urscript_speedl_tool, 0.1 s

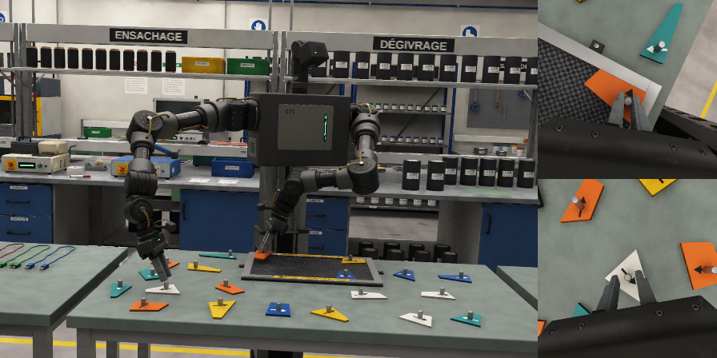R -290 532 1678, 40 91 -6, -14 0 -99, 28. L 1 536 2051, -40 91 -8, -20 0 98, 12. Base. Camera 581, 0 14 99, 100 -4 0

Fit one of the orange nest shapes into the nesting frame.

speedl(in_tool([-0.014, -0.002, 0.047, 0.00, 0.00, 0.00]), a=5) # right
rq_move(189) # right
speedl(in_tool([-0.011, 0.001, 0.030, 0.00, 0.00, 0.00]), a=5) # left
rq_move(255) # left
set_base([0.000, 0.000, 0.00])
